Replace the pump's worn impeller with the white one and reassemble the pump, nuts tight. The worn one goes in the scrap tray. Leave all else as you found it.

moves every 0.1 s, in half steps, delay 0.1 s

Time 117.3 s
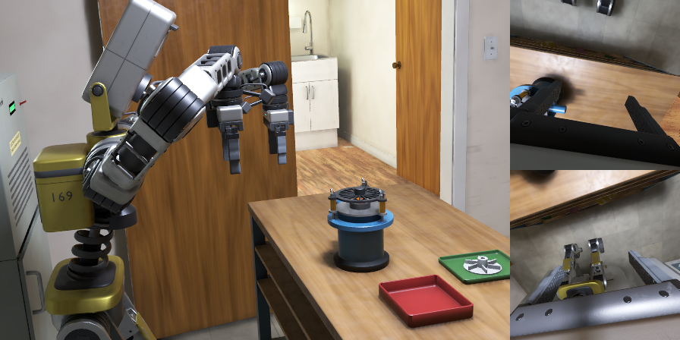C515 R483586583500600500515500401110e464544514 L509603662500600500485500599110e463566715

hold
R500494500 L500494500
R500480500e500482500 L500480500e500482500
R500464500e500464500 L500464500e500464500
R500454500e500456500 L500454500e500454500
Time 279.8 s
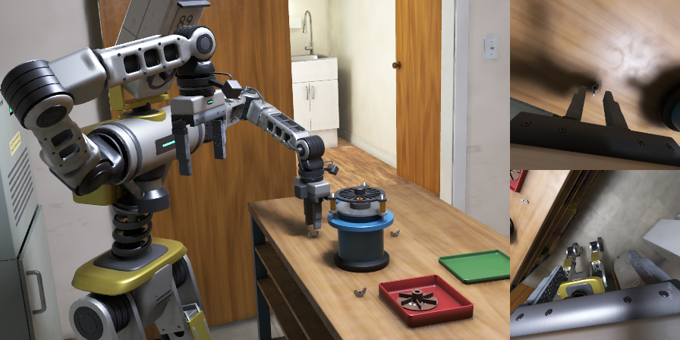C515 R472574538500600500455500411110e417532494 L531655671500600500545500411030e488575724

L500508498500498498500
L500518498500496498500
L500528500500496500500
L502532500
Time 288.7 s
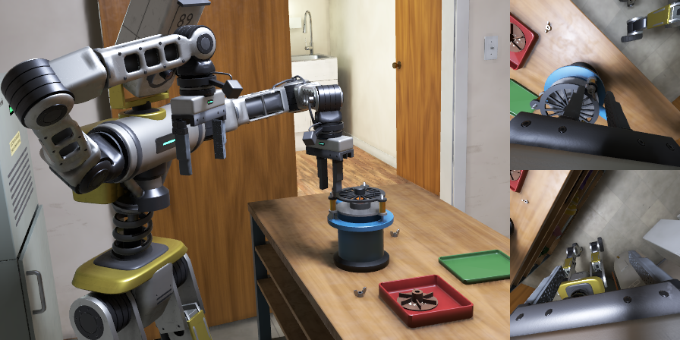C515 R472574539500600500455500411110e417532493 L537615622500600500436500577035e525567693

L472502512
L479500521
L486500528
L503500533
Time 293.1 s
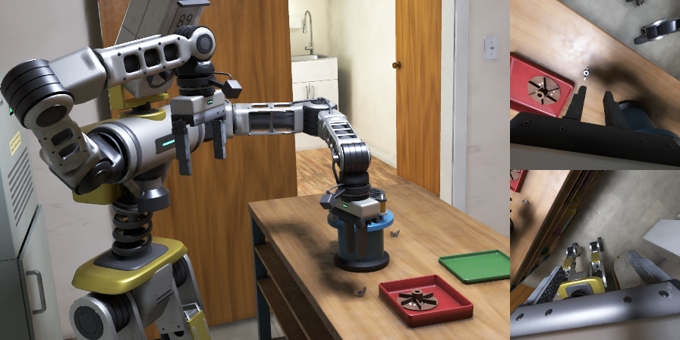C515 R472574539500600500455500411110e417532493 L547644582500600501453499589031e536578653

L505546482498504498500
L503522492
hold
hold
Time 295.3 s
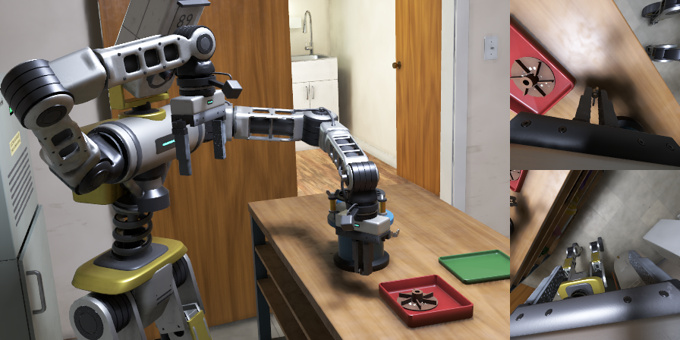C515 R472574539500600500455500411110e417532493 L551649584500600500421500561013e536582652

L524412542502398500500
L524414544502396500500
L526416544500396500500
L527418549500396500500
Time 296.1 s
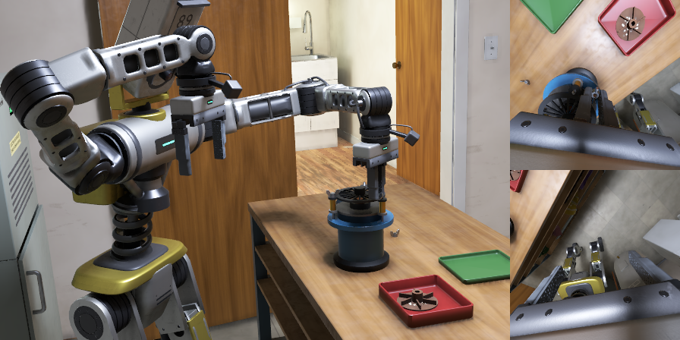C515 R472574539500600500455500411110e417532493 L563614606500600500436500423013e534566670

L519496535500456500500
L509504518500478500500
L503502505
hold
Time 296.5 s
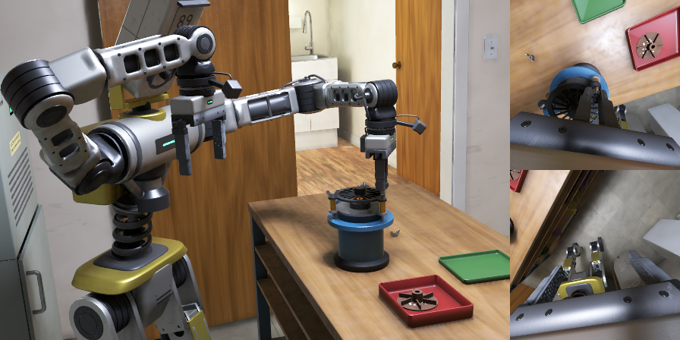C515 R472574539500600500455500411110e417532493 L567613612500600500461500408013e533566675

hold
L500508500
L498516498500504500500
L498516500500524500500
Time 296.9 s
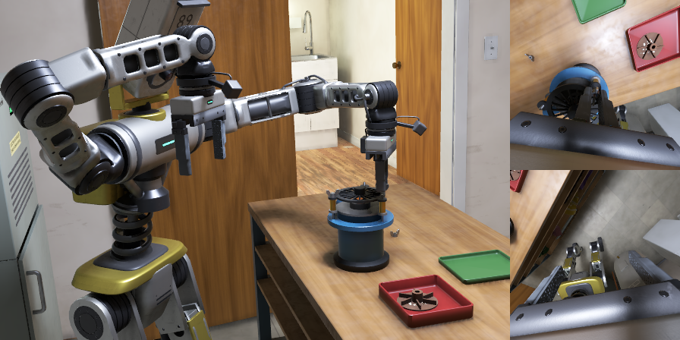C515 R472574539500600500455500411110e417532493 L567614612500600500460500408013e533566675

L500512500500548500500e500496500
L500510500500576500500e500496500
L500508498500600500500
L500506500500610500500
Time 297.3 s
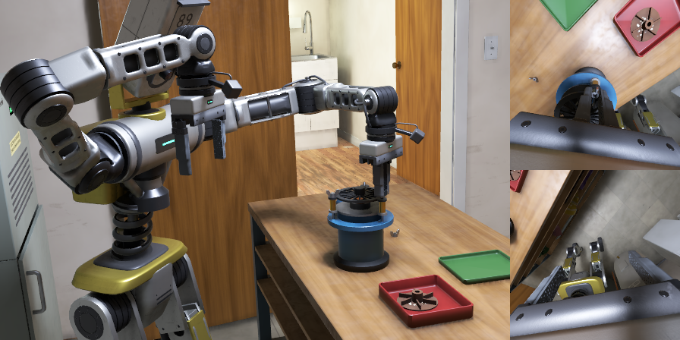C515 R472574539500600500455500411110e417532493 L566617612500600500425500434013e533566675

L500502500500610500500
L500502500500608500500
L500502500500604500500
L498502500500600500500
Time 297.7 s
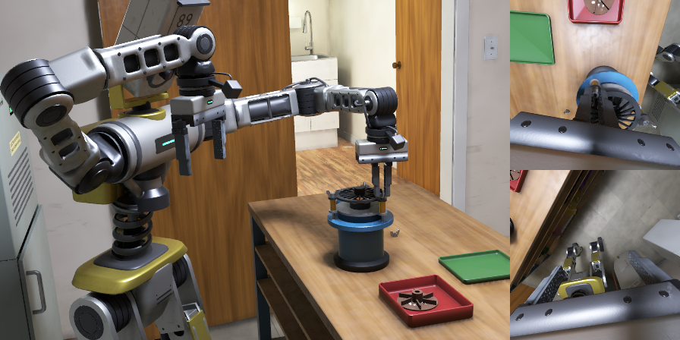C515 R472575539500600500455500411110e417532493 L567617612500600500400500509013e533568675

L498502500500590500500
L498502500500556500500
hold
hold
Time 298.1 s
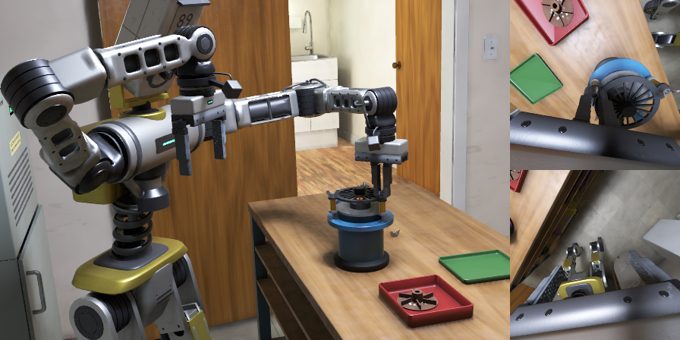C515 R472575539500600500455500411110e417532493 L567617612501600500418500557013e533568676

hold
L498502500500500502522
hold
hold
hold
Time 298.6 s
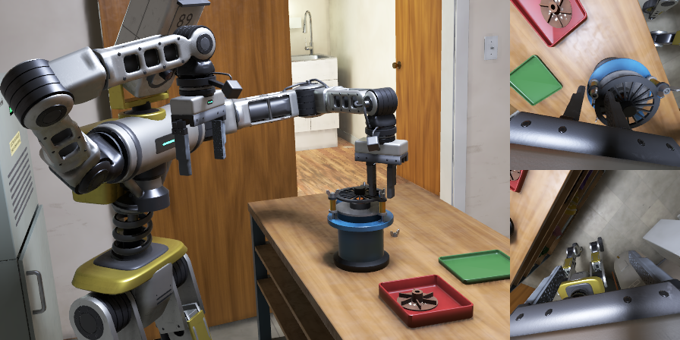C515 R472575539500600500455500411110e417532493 L566617612500600500418500558035e533569675

L504494499
L509484495
L514482500
L522490513
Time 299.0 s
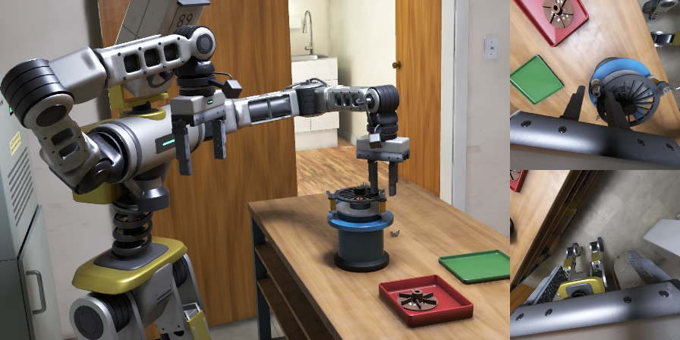C515 R472574539500600500455500411110e417532493 L568615611500600500418500558035e533568675

L530496517
L530500504
L526500490
L523502481
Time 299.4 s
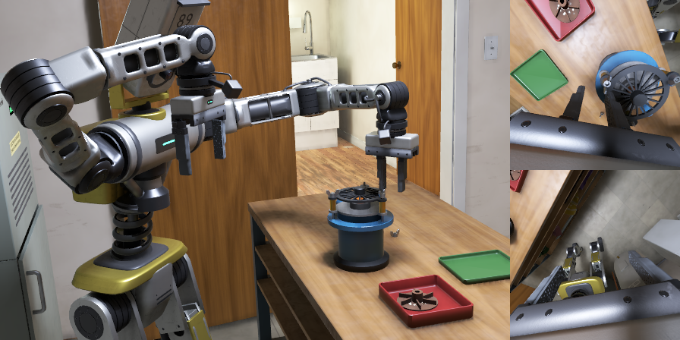C515 R472574539500600500455500411110e417532493 L573614613499600500418499558035e534568673

L514502472
L499502465
L483500463
L473500466e502494486
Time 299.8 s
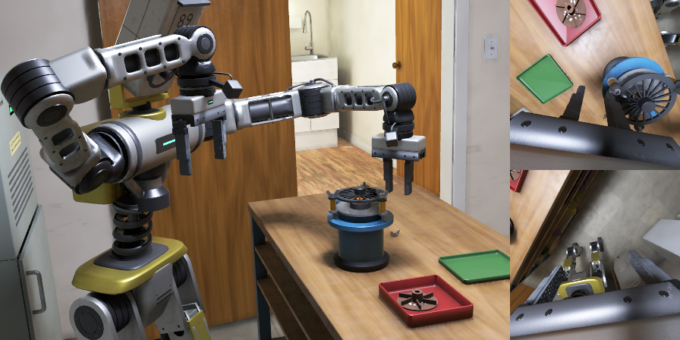C515 R472574539500600500455500411110e417532493 L575615608500600501418499558035e535567667

L469500475e501494496
L471500494e499498510
L472500512e497500522
L475500520e493502531
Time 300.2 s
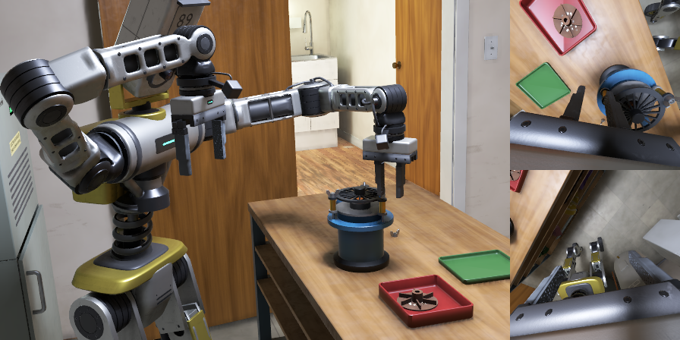C515 R472574538500600500455500411110e417532493 L569615604500600500418500558034e535567667

L484500526e494500529
L503500535
L519500537
L527502536
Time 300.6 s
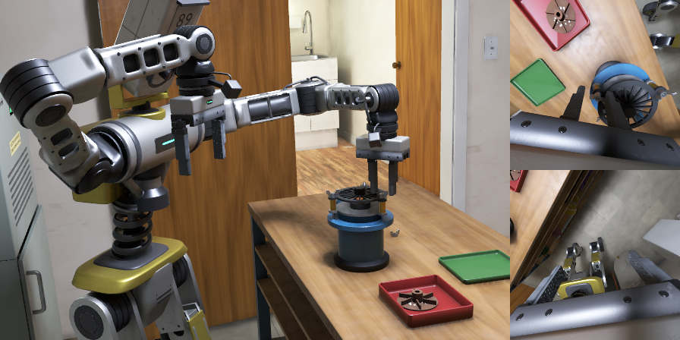C515 R472574538500600500455500411110e417532493 L567615610500600500418500558035e534567673

L531502525
L529500506
L528500488
L523500479
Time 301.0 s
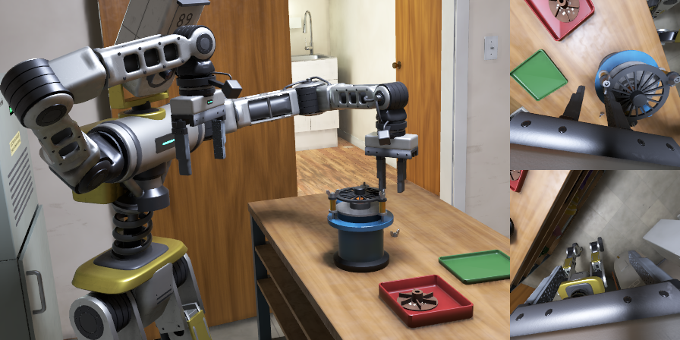C515 R472574539500600500455500411110e417532493 L573615613499600500418500558035e533567674

L514500472
L499500465
L483500463
L473500466
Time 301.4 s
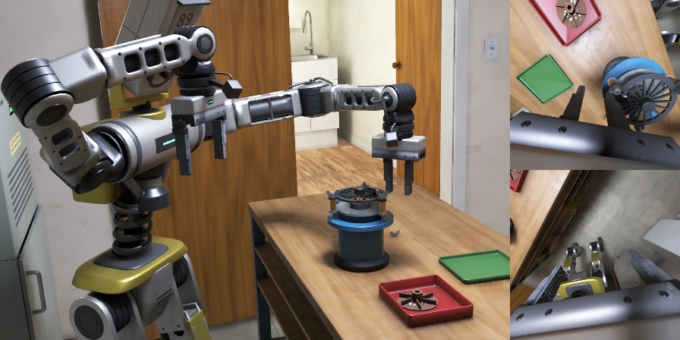C515 R472574539500600500455500411110e417532493 L575615608500600501418499558035e535567667

L467500475
L469500493
L472500510
L477500519
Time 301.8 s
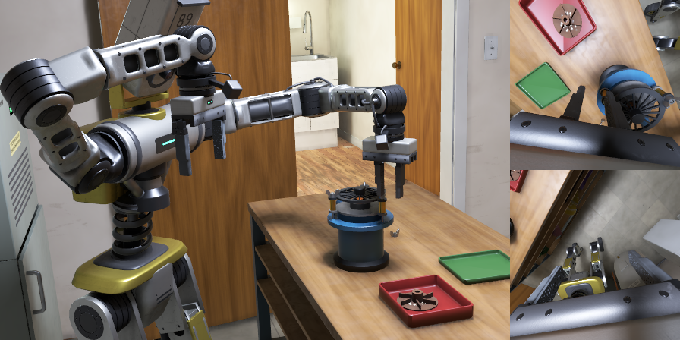C515 R472575538500600500455500411110e417532493 L569615604500600500418500558034e535567667

L486500526
L501500535
L517500537
L527502536
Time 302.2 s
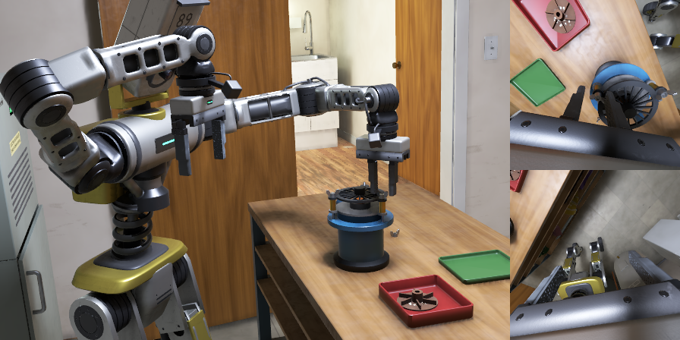C515 R472575538500600500455500411110e417532493 L567615609500600500418500558035e534567673

L533502525
L529500506
L526500490
L523500479
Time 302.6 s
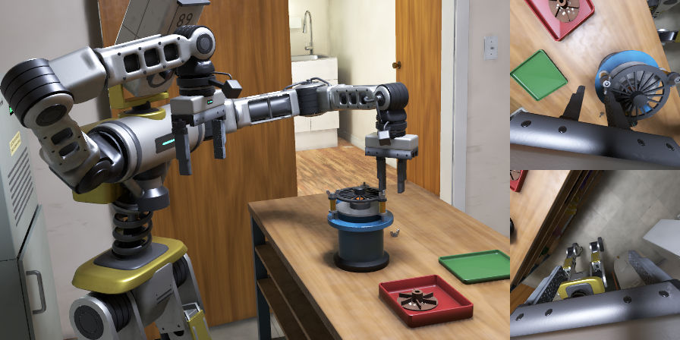C515 R472574539500600500455500411110e417532493 L573615613499600500418499558035e534568674

L514500472
L499500465
L485500463
L475500464
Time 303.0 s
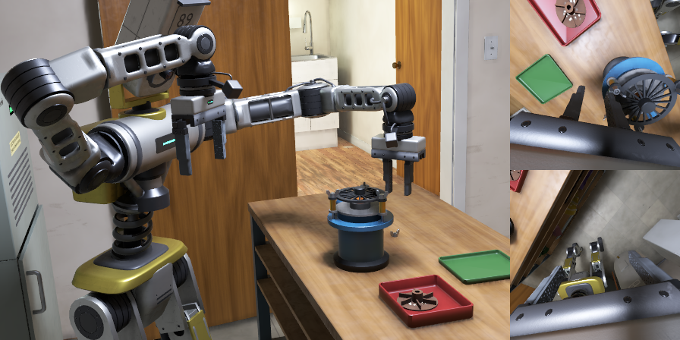C515 R472574539500600500455500411110e417532493 L575615608500600501418499558035e535567668

L470500473
L469500493
L472500512
L475500520
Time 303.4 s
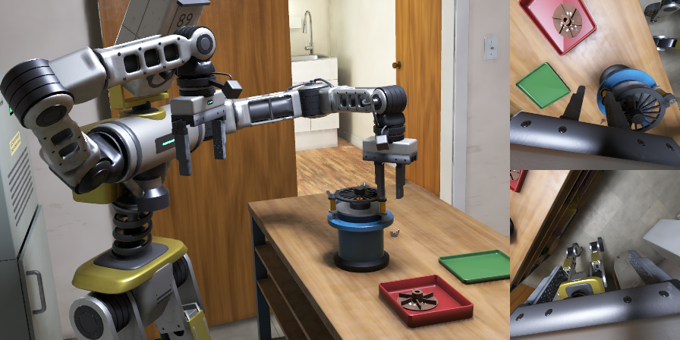C515 R472575538500600500455500411110e417532493 L569615604500600500418500558034e535567667

L484500526
L501502535e492492529
L517502537e492494525
L527500536
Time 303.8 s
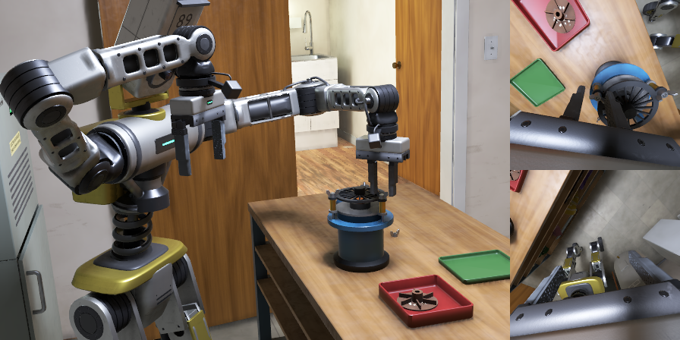C515 R472575538500600500455500411110e417532493 L567615610500600500418500558035e534567673

L533500525
L532500505
L528500488
L523500479
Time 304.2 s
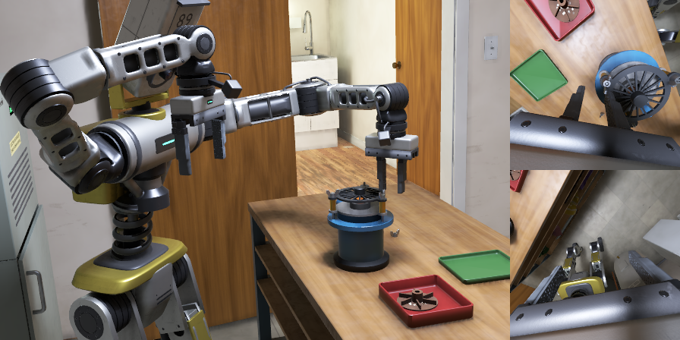C515 R472574539500600500455500411110e417532493 L573615613499600500418499558035e533567674

L514500472
L497500465
L481500463
L473500466
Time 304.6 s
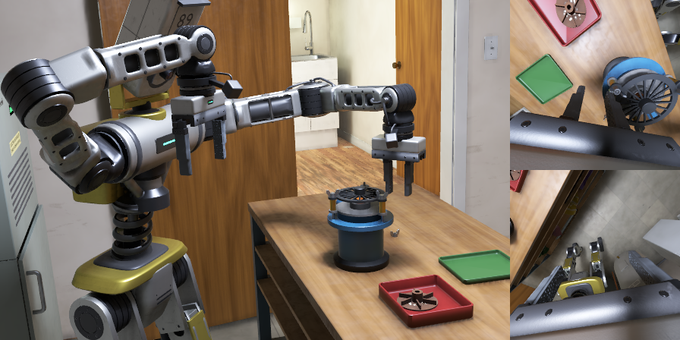C515 R472574539500600500455500411110e417532493 L575615608500600501418499558035e535567667

L469500475
L471500494
L477500505
L487500504
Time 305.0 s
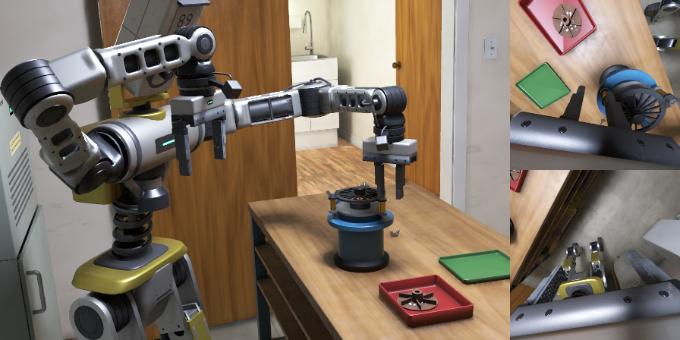C515 R472575538500600500455500411110e417532493 L569615604500600500418500558034e535567667

hold
hold
L500500502
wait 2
L499500504
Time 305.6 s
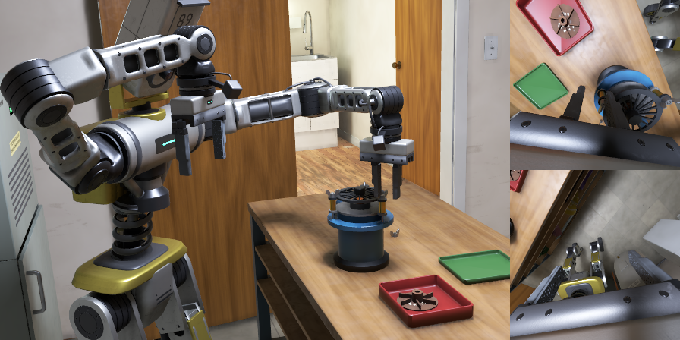C515 R472575538500600500455500411110e417532493 L568615604500600500418500558035e535567668

hold
hold
hold
L502490502
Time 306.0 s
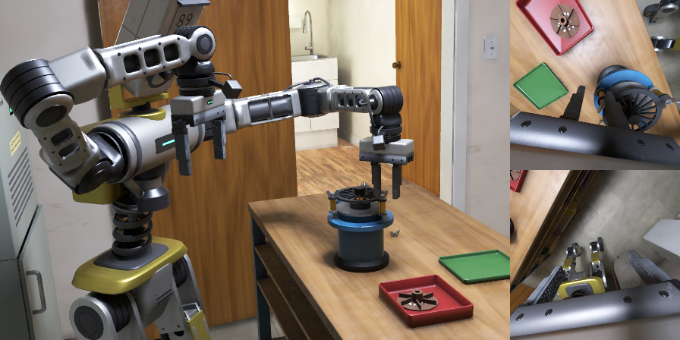C515 R472575538500600500455500411110e417532493 L568615604500600500418500558035e535567668

L503482509500502500496
L509478536500506500500
L518484567500512500500
L527504593500516500500
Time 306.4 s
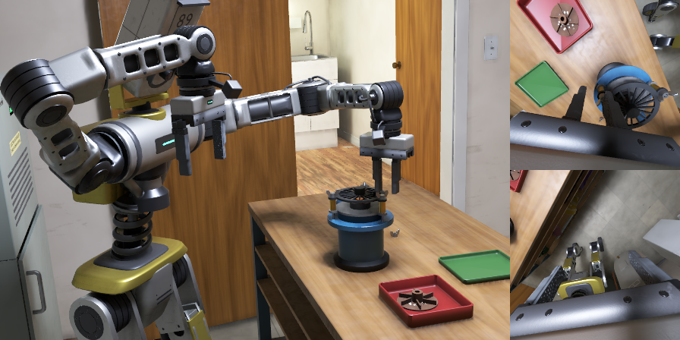C515 R472575538500600500455500411110e417532493 L569612608500600500419500559031e534566670

L530526608500520500500
L532546610500520500500
L531556606500520500500
L528568599502520500500
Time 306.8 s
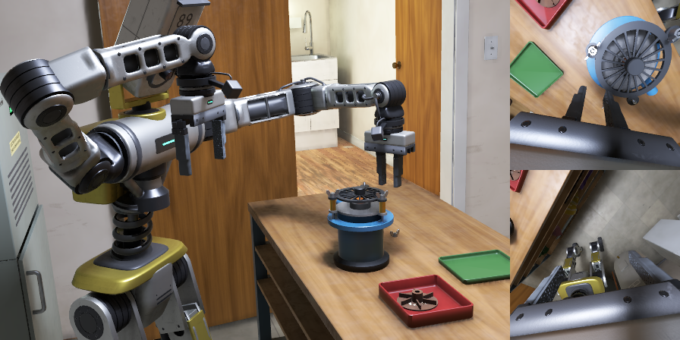C515 R472574539500600500455500411110e417532493 L575617629500600499428500570031e529569685

L525576593502520500500
L524584584500520498500
L523590578500520498500
L520592572500520500500e490520515
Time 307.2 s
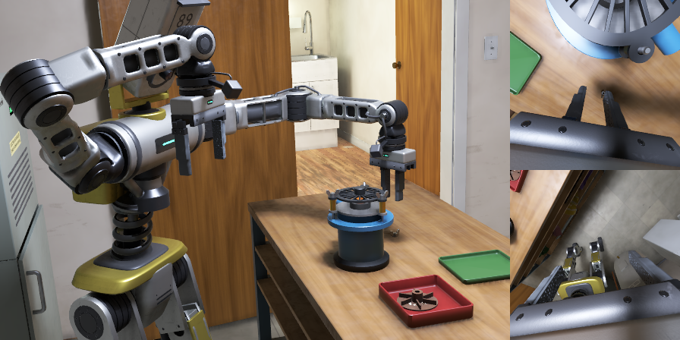C515 R472574539500600500455500411110e417532493 L581633650500600500439500580031e524575695

L519590562500520500500e495518505
L514570545500514500500
L508546527500510500500
L502522510
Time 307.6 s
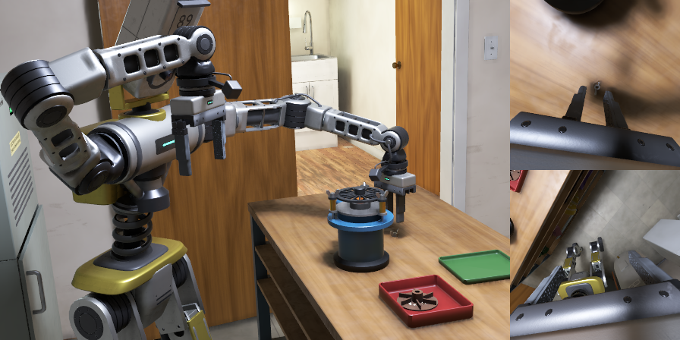C515 R472575539500600500455500411110e417532493 L584652663499600500451500587031e523580696

L500506502
hold
hold
hold
hold
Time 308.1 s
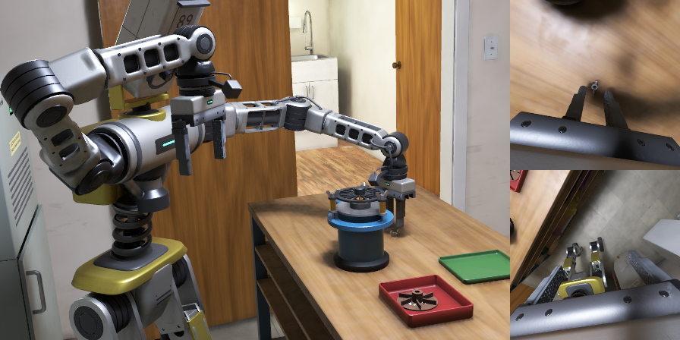C515 R472574539500600500455500411110e417532493 L585654665500600500453500588031e523581696

L500500498
hold
L500500498
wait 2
L500508500500498498500
L500518500
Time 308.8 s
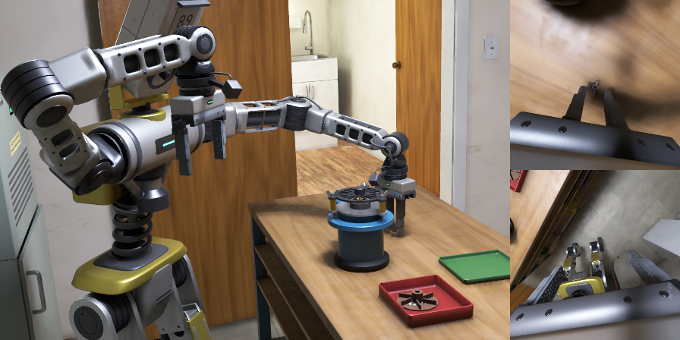C515 R472574539500600500455500411110e417532493 L585655664500600500452500588031e523581696

L498530500
L500534500
L500528500
L500514502500500500470
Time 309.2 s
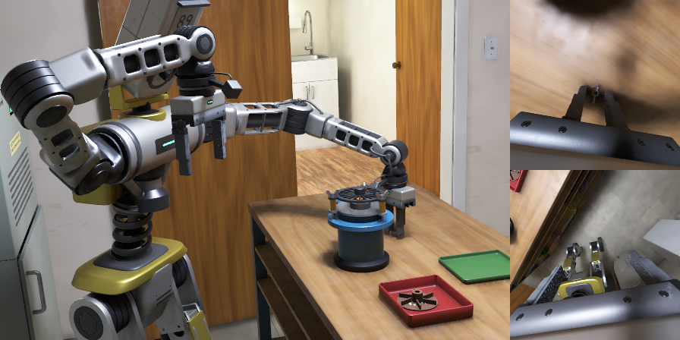C515 R472574539500600500455500411110e417532493 L585661664500600500452500588031e523582695

L500506502
L500502500
hold
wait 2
L500494500
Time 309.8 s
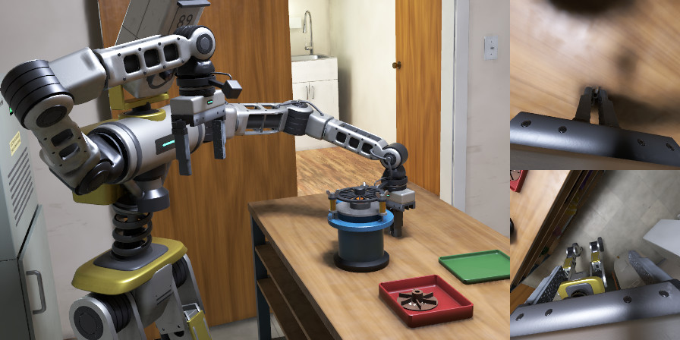C515 R472574539500600500455500411110e417532493 L585662665500600500452500588013e524583695

L498486498500494500500
L495464495500470500500
L491444491500440500500
L486424486500416500500
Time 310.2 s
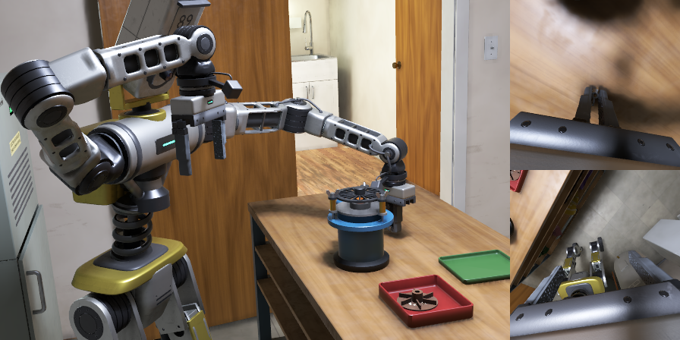C515 R472574539500600500455500411110e417532493 L584657664500600500439500579013e523582696

L481414481500402500500
L475410476500396502500
L474412474500394502500
L470416469500394500500e497474510
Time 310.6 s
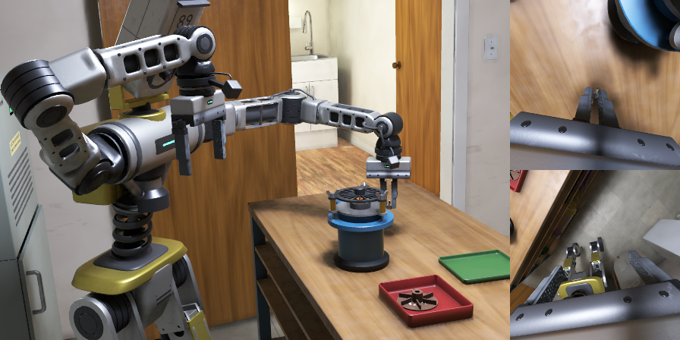C515 R472574539500600500455500411110e417532493 L579638659500600500402500518013e521577700

L467418467500394500500e493472505
L461422462498394500500
L454432455498394502500
L449444448500396502500
